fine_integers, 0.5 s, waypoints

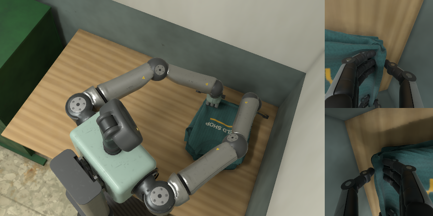R 792 -159 106, 35 9 -93, -87 -33 -36, 18, tips 0 -19 145, 23 16 147, 0 16 147, -23 17 147. L 713 13 104, 33 10 -94, 82 47 34, 16, tips 0 19 145, 23 -16 147, 0 -16 147, -23 -16 147. Base. Camera -154 -400 1671, 35 31 -88, 74 -67 6
79243,-15903,10647,-23383,16204,-3424,1819,0,-1944,14535,2303,1621,14690,0,1645,14668,-2303,1651,14660,71301,1310,10448,14585,24794,3737,1645,0,1859,14539,2303,-1603,14675,0,-1556,14664,-2303,-1554,14666,0,0,0

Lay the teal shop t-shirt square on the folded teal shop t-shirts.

79608,-15713,11019,-23168,15717,-3798,4179,0,-3138,14504,2303,2975,14692,0,2949,14664,-2303,2953,14661,71789,1592,10774,14543,24329,4350,4060,0,3109,14506,2303,-2904,14676,0,-2909,14660,-2303,-2909,14667,-3,-1,1
